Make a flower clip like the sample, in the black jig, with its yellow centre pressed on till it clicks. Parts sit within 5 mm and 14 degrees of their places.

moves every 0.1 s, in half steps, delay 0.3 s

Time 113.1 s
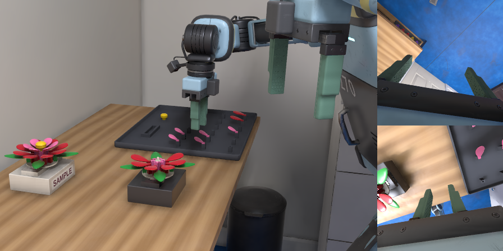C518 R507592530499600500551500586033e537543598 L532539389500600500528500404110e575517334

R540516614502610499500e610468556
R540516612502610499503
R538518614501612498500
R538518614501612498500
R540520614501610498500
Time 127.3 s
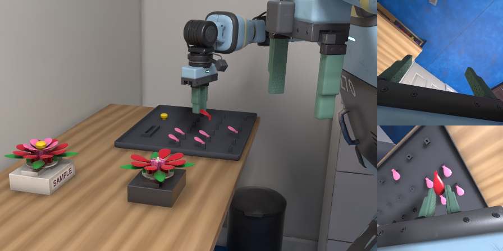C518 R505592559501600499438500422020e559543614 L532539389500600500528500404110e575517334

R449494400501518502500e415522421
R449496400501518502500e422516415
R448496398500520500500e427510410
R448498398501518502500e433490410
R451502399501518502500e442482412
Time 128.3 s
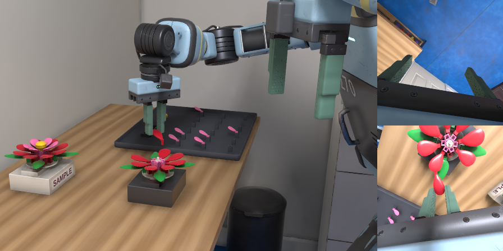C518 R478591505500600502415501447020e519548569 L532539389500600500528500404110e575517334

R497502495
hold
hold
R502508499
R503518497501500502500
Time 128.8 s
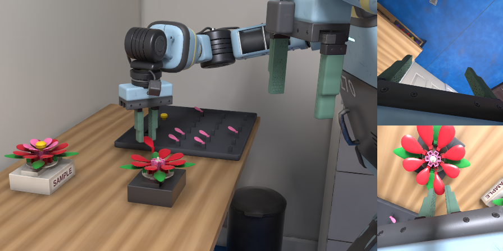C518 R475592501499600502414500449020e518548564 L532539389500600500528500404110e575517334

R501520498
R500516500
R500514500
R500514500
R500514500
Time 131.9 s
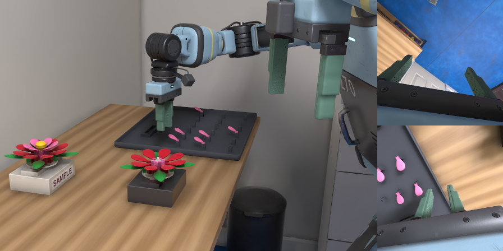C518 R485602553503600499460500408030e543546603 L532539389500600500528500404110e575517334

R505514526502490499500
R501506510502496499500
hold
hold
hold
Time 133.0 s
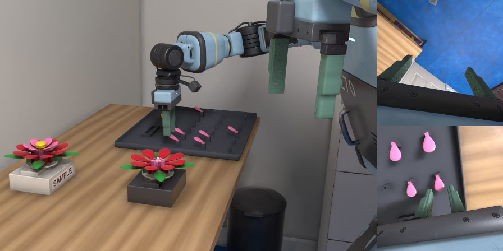C518 R487610563504600499476500403030e548548606 L532539389500600500528500404110e575517334

hold
R500500500
R500492500
R500484500500500500497
R498472501
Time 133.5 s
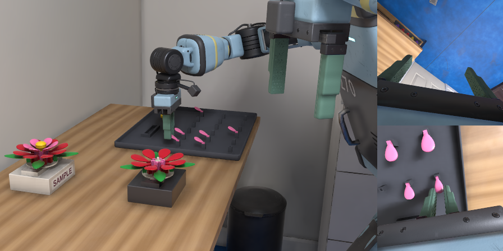C518 R487612563504600499476500403016e548548606 L532539389500600500528500404110e575517334

R499464496
R496460478500496500500
R492462454500492500500
R487464429500488500500e459492469
R485466411501484502500
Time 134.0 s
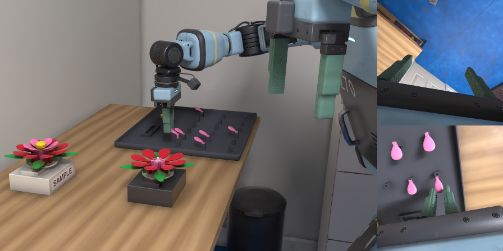C518 R487606563504600499476500403015e548547606 L532539389500600500528500404110e575517334

R484468399501482502500
R482472393501480502500
R482476391499478502500
R481480389499478502500
R480482392501480504500e446492419
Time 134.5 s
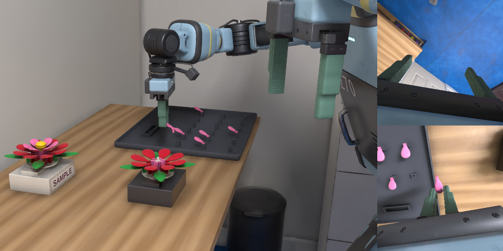C518 R483596542503600500488500401015e536546597 L532539389500600500528500404110e575517334

R481484389501480504500e451488416
R483488387499478502500e458490410
R481492389499478502500
R483500403499480502500
R487504419499484502500
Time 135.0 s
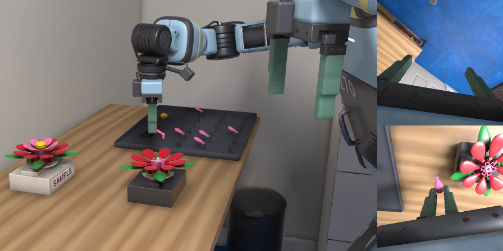C518 R478591512500600501508501400015e521545575 L532539389500600500528500404110e575517335

R491506440499488502500
R494508462499492502500
R495506483
hold
R500500500
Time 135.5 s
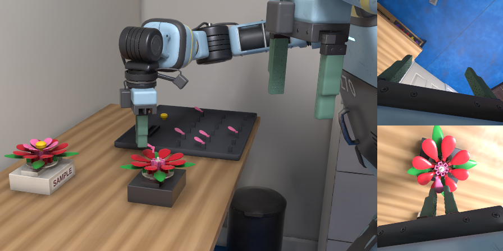C518 R474591487499600500525500403015e514544553 L532539389500600500528500404110e575517334

hold
hold
R502502501502502499500
R505504503504504501500
R503510503
R501514502
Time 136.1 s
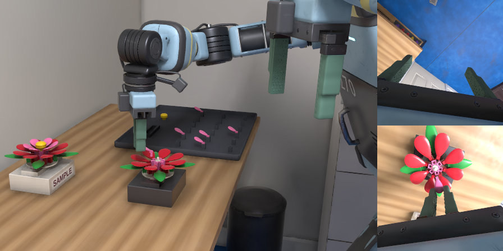C518 R473591485498600500526500403015e514544551 L532539389500600500528500404110e575517334

R500514500
R500514500
R500514500
R500514500
hold
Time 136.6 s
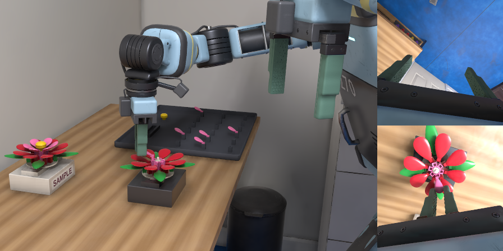C518 R474595486498600501525502403016e514546551 L532539389500600500528500404110e575517334

hold
hold
R500500500500500500508
hold
hold
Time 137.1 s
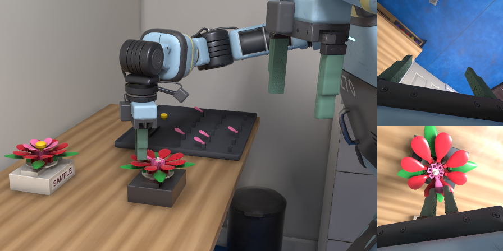C518 R474597486498600501525502403015e515547551 L532539389500600500528500404110e575517334

hold
R500496500
R500490500
R500480500
R500474500
R505472513499502498500
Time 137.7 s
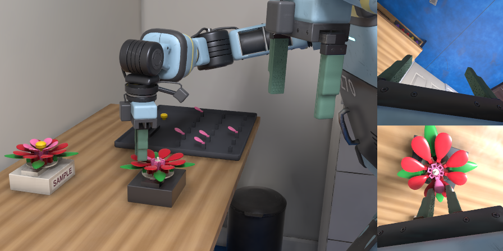C518 R474596486498600501525502403023e515546551 L532539389500600500528500404110e575517334

R516476537499504498500e503488543
R527486563500508500503e512494569
R534498584499514498500e522506585
R539508595499518496500e533512593
R543518600501520496500e542514597
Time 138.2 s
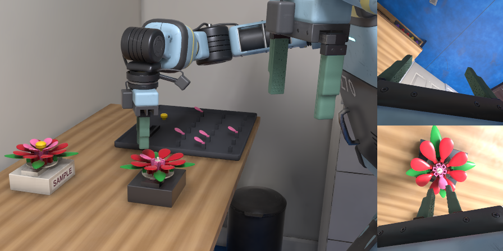C518 R476590491498600501522501403024e515544560 L532539389500600500528500404110e575517334

R543520602501520498500
R543524602499522498500
R543528602499522496503
R543530602499520496500
R542530598499520496500
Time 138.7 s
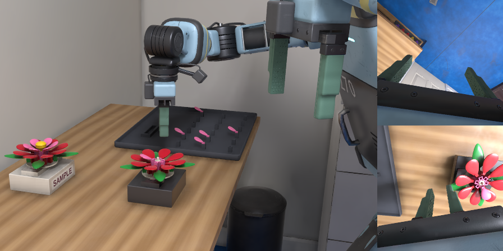C518 R487593518500600501505501400026e528547586 L532539389500600500528500404110e575517334

R542532598501522496500e577490573
R539534593501520498500e575484563
R534532582499516498500
R527528563499514498500
R519520541499510498500
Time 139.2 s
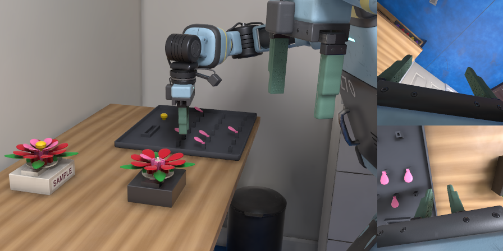C518 R499601545503600500484500401029e549546607 L532539389500600500528500404110e575517334

R510512522499506498500
R503506510
hold
R500500500
hold
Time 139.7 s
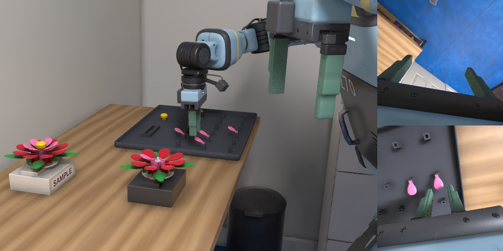C518 R505607558504600499475500403029e557545613 L532539389500600500528500404110e575517334

R499506498
R499520498500498500500
R499526498
R500520500
R501510502500500500484
R500504500
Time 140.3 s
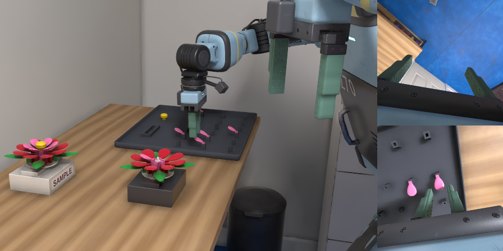C518 R505610558505600499476500403029e557546612 L532539389500600500528500404110e575517334

hold
hold
R500496500
R500490500
R498478501
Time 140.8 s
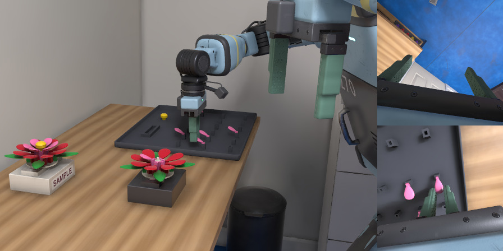C518 R505612558505600499476500403016e557546612 L532539389500600500528500404110e575517334

R498466501
R497460488501494502500
R491460465501486502500
R481460437500472500500
R474462416500458500500e427504451
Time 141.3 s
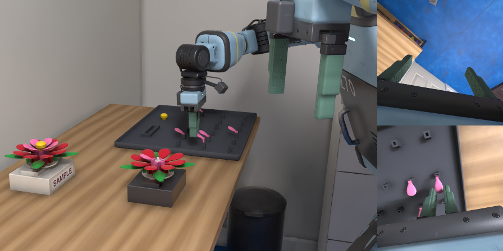C518 R505606558504600499476500403016e557545612 L532539389500600500528500404110e575517334

R468464403501448502500
R468468395501440504500
R469470388499434504500
R466474387499434502500
R464476387499436502500e430488407
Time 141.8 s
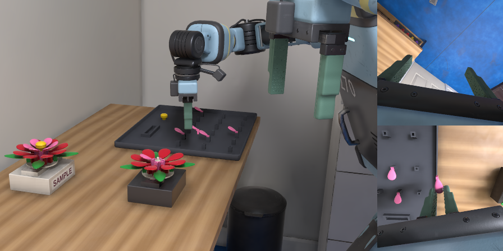C518 R498596537503600500513500401016e538546598 L532539389500600500528500404110e575517334

R466478385499434502500
R466482387499434502500
R466486385497436503500
R468492393497440503500
R473498406499446502500
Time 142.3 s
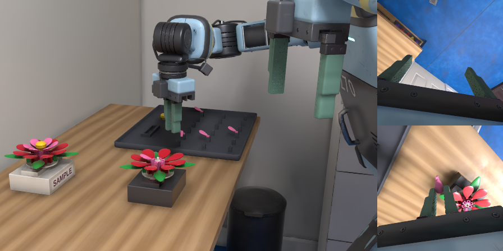C518 R489589506501600501569500428016e520544572 L532539389500600500528500404110e575517334

R478504425499456502500
R484508448499468502500
R490508471498482501500
R496504491498494501500
hold
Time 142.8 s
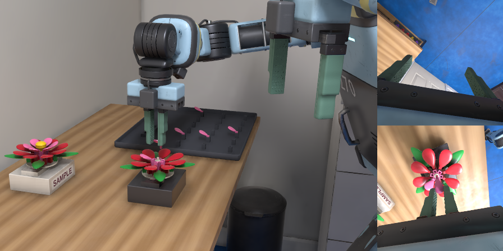C518 R481588480500600499595500470016e513542549 L532539389500600500528500404110e575517334

R501500502
hold
R501506502
R500516506e503504510
R500522506498500501500e503506510
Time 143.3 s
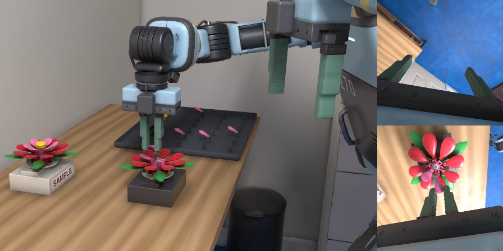C518 R480589478499600498597500475016e513542548 L532539389500600500528500404110e575517334

R501520502e502508508
R500518500
R500516500
R500512500
R500514500
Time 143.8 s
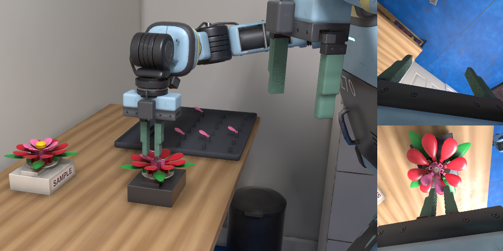C518 R480593479499600497597500475016e514544550 L532539389500600500528500404110e575517334

R500510500
R500504500
hold
R500500500
hold
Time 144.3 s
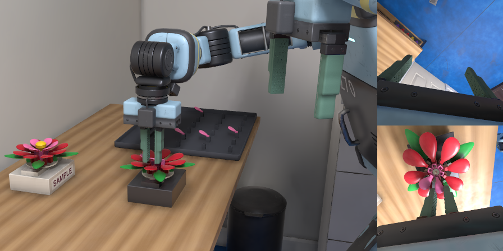C518 R480596479499600498597500475016e514545550 L532539389500600500528500404110e575517334

R500500500500500500508
hold
hold
hold
R500496500
R500490500
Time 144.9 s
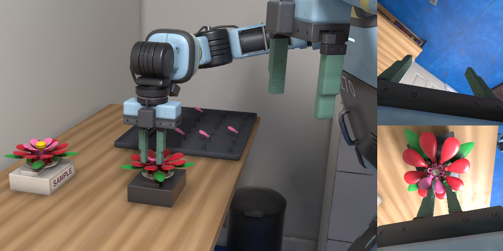C518 R480597479499600498597500475024e514545550 L532539389500600500528500404110e575517334

R500482500
R500474500
R502472514500504500500
R504476538502512499500
R505484565502522499503
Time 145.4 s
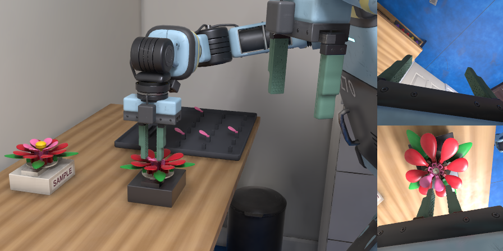C518 R480594479499600497597500475024e514544550 L532539389500600500528500404110e575517334

R508494585500532500500
R511504598502540499500e525502587
R511510605501546498500e531502587
R510514607501548498504
R510516607501550498500
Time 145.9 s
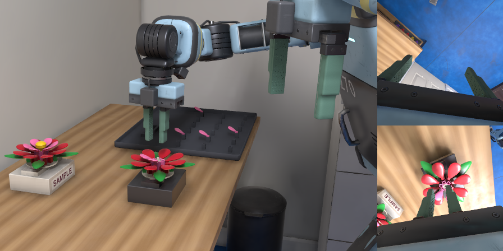C518 R482589495499600499590501456024e516543562 L532539389500600500528500404110e575517334

R511518607503550497500
R511518605501548498500
R511520605501550498500
R511522607501550498500e555494566
R509524605501548498503
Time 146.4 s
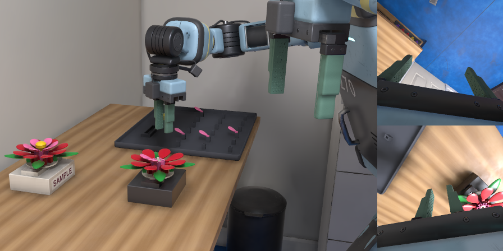C518 R485594527500600500557500418028e530545589 L532539389500600500528500404110e575517334

R509524605501548498500
R511526605499550498500
R510526603499550498500
R511526596499546496500
R507526583499542498500
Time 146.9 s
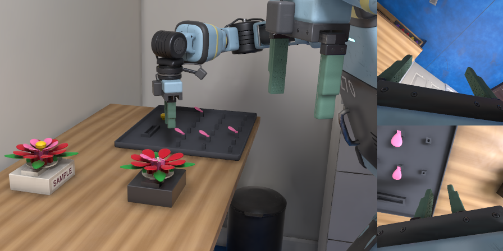C518 R488600556502600500512500401031e546544606 L532539389500600500528500404110e575517334

R507522564501534498500
R505516544501522498500
R502510524500512500500
R501504510
hold
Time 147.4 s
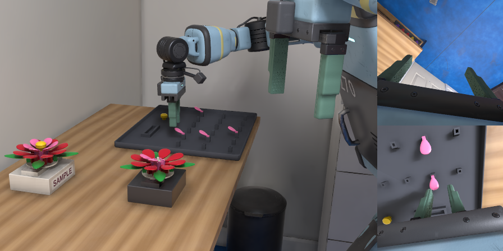C518 R491607577505600499477500403031e556544612 L532539389500600500528500404110e575517334

hold
hold
R499514498
R499524498500498500500e497502497
R500524500e498500499
R498514501500500500483
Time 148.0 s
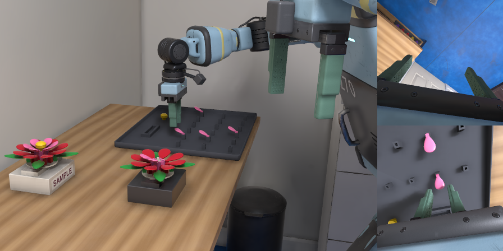C518 R491608578504600499475500403031e557544613 L532539389500600500528500404110e575517334

R502508499
R500500500
hold
hold
R500492500
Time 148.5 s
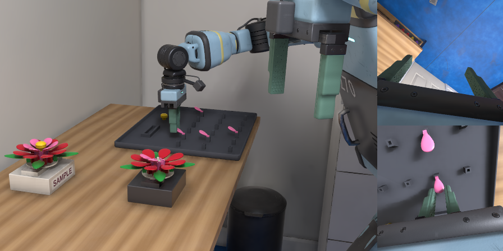C518 R491612578504600499475500403017e557544612 L532539389500600500528500404110e575517334

R500484500
R500472500
R499464496500496500500
R500460475500486500500
R501462448500470500500
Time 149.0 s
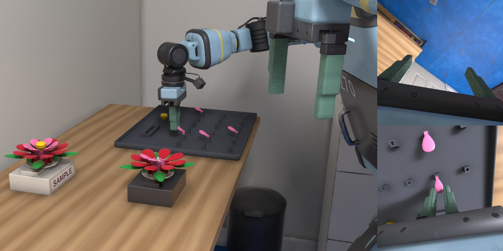C518 R491610578505600499475500403016e557544612 L532539389500600500528500404110e575517334

R500464421501450502500
R499466403501432502500
R499468393501418502500
R499472386501408502500e438500454
R500474382499406502500e436496446
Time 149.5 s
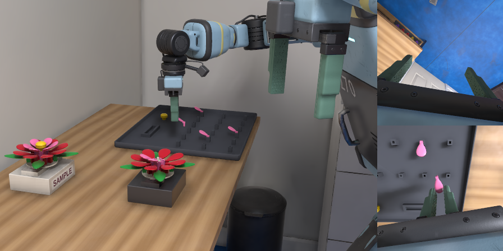C518 R491598562504600500512500401016e550543609 L532539389500600500528500404110e575517334

R500476382499406502500e436498438
R498480383498406501500e437500432
R500482382498406501500e437500426
R500482380496406501500e441496418
R499484378496406501500e446494413
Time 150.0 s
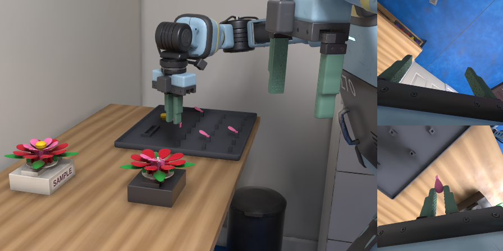C518 R490592533501600502580500440016e536543597 L532539389500600500528500404110e575517334

R500488380498408501500e451492407
R500494382498408501500e456494404
R499496395496416501500e466494412
R501502411498428501500e478496425
R502506435498446501500
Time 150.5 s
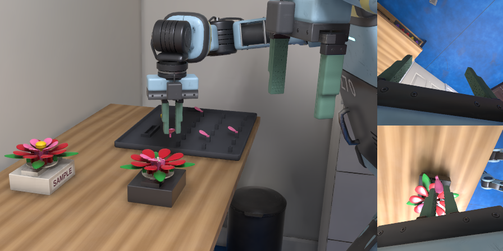C518 R490587496501600500594500534016e518541568 L532539389500600500528500404110e575517334

R500508461498466501500
R499506482500484500500
hold
R500500500
hold
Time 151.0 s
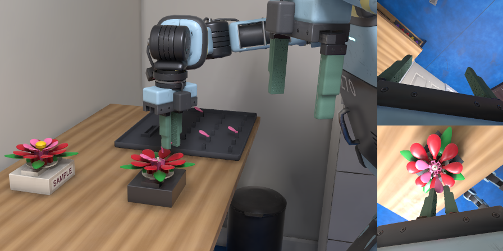C518 R490589481501600499571500571016e514541554 L532539389500600500528500404110e575517334

R500502500
R499512502
R495522505502500501500
R495522503
R500518500
R502516499
